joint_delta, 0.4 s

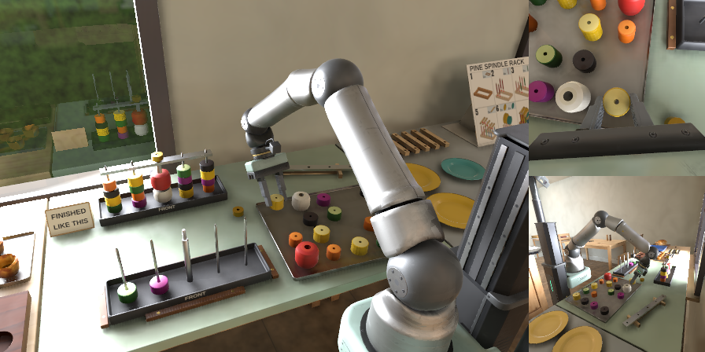R joints 90 49 10 80 -8 81 2, 90 -500 49, -8 50 -86, 99 17 0, 39. Torso joints 470. Base. Camera 467 358 718, -31 -79 -53, -93 36 1

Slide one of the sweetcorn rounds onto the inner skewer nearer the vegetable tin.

R472405529571536520567498
